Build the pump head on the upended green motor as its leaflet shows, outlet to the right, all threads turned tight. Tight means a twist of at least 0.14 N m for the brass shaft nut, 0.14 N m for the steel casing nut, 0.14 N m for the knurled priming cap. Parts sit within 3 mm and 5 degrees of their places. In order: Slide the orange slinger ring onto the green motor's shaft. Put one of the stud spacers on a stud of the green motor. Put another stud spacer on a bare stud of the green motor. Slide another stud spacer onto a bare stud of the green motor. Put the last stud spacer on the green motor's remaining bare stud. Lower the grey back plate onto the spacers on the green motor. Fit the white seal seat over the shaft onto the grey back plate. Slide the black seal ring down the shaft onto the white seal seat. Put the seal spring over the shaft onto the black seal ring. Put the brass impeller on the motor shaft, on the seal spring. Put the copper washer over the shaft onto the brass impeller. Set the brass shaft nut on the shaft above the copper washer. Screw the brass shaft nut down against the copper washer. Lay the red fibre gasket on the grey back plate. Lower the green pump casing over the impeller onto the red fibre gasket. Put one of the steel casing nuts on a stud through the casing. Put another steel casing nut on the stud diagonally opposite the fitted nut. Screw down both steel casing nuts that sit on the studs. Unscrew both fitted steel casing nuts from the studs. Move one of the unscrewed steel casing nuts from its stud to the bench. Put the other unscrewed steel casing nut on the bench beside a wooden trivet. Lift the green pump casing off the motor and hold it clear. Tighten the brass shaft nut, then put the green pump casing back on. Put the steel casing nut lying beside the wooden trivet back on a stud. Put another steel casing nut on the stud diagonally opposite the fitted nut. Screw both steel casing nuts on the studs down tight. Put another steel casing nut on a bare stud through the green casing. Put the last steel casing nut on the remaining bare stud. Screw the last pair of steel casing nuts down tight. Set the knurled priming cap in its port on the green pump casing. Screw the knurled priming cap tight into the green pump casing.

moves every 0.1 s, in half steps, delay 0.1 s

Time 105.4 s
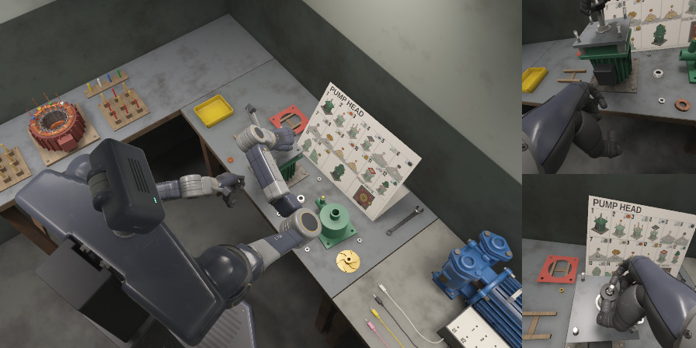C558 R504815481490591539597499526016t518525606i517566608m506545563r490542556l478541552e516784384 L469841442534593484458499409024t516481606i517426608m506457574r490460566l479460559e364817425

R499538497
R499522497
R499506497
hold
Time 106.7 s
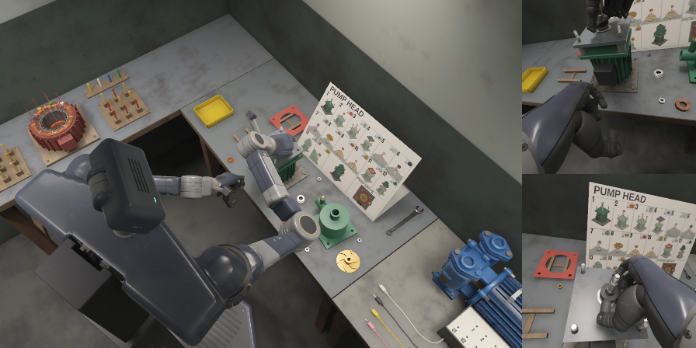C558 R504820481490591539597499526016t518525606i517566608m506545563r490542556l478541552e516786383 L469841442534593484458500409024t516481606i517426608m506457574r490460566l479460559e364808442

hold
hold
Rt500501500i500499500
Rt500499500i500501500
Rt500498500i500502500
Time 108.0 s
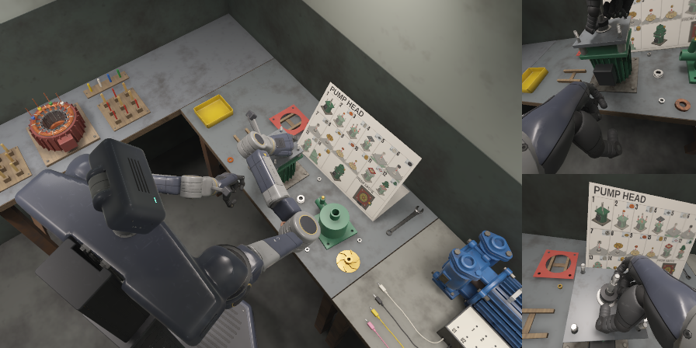C558 R504820481490591539597499526027t516518606i516576608m506543571r490540562l478540555e516786383 L469841442534593484458499409024t516481606i517426608m506457574r490460566l479460559e364807443

R501496498t500503500i500497500m500500502r500500502l500500503
R500472494i500497499m500500501
R503448486t500502500i500498500
R511450461500504500500t500502499i500498499
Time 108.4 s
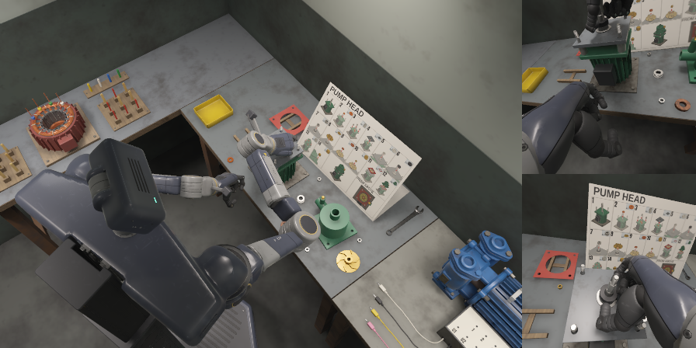C558 R504818481490591540597499526024t516520606i516573607m506543574r491540566l479539559e516785383 L469841442534593484458499409024t516481606i517426608m506457574r490460566l479460559e364807443

R520470435500508500500t500501500i500500501e530504464
R528498416498512499500t500501500i500497500m500500499e531518446
R530522404497512501500t500499500i500501500m500501500e524534430
R532534401497512501500i500501500e519542421
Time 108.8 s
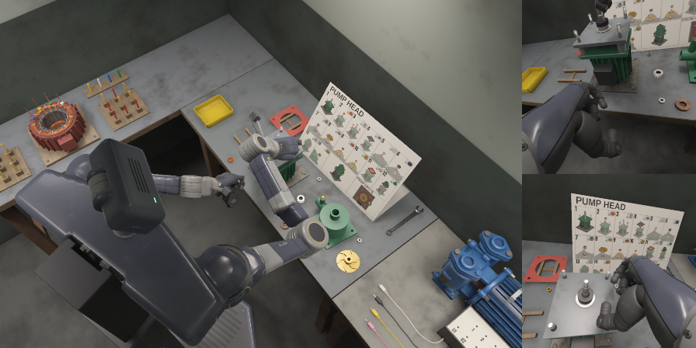C558 R509812469493591540598499520021t516521606i517572608m506543574r491540566l479539559e522786376 L469841442534593484458499409024t516481606i517426608m506457574r490460566l479460559e364807443

R532536401497512501500e514540417
R531536402498512499500e507538414
R533536403496514498500e501536412
R536538407496514500500e496532410
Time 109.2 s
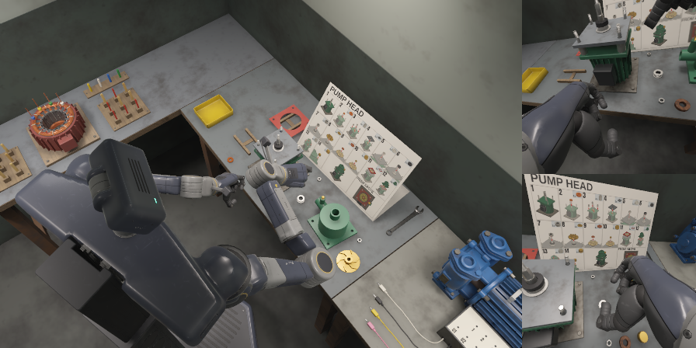C558 R516819448496592539599500511023t516521606i517573608m506544574r491540566l479539559e525795358 L469841442534593484458499409024t516481606i517426608m506457574r490460566l479460559e364807443

R539538408497514501500e491528406
R545538410498514499500e487522404
R550538414496514498500e484516407 L500500496
R555538419496514500500e480510412 L508508471500492500500e522518487
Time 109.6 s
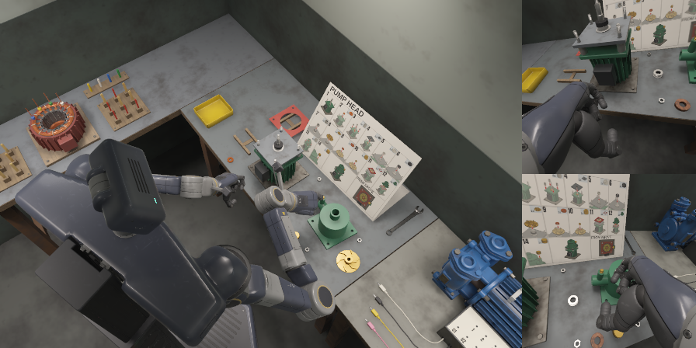C558 R525828428500592538600500501023t516521606i517573608m506544574r491540566l479539559e523802337 L469841442534593484458499409024t516481606i517426608m506457574r490460566l479460559e364807443

R559538423497514501500e478504416 L519520443500482500500e545540462
R562538426497514501500e481498425 L537528431503474499500e570556433
R562538432497514501500e482492437 L551532432503470499500e582560410
R557534443498512499500e485492451 L556532452500472500500e579544418
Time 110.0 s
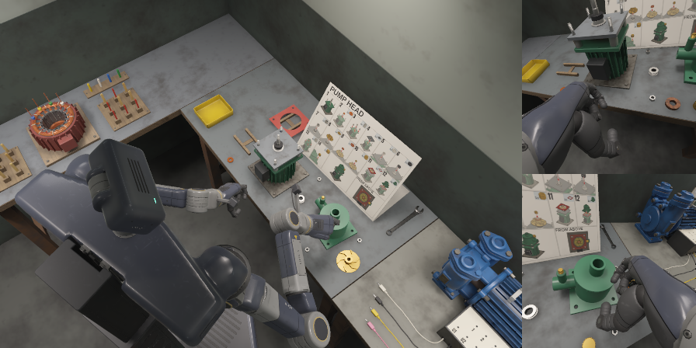C558 R538836411503593536600500491023t516521606i517573608m506544574r491540566l479539559e519803318 L473844433536593488469500405024t516481606i517426608m506457574r490460566l479460559e373815435

R549528453498510499500e487494462 L553528481500478500500e574516467
R543524459498510499500e489494469 L554524500500482500500e575494511
R546526456498510499500e490494472 L563518515501484498500
R556534447498512499500e487492469 L578516532501484498500
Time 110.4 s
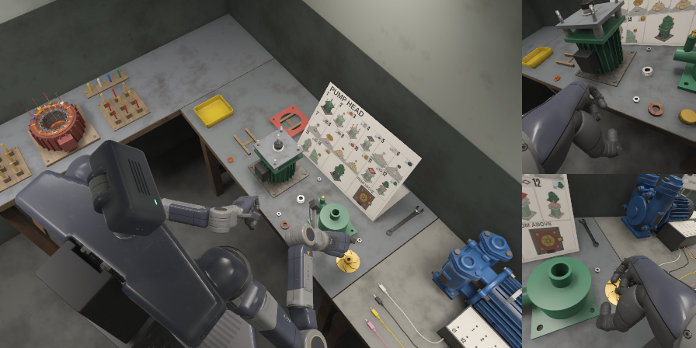C558 R550843400506594535598500482023t516521606i517573608m506544574r491540566l479539559e515801309 L486851427537593495487500401024t516481606i517426608m506457574r490460566l479460559e390819427

R554542446497512501500 L588514544500486500500
R534546464 L589512551500488500500
R513538484500504500500 L588512555501488498500
R502516496 L587512557501486498500
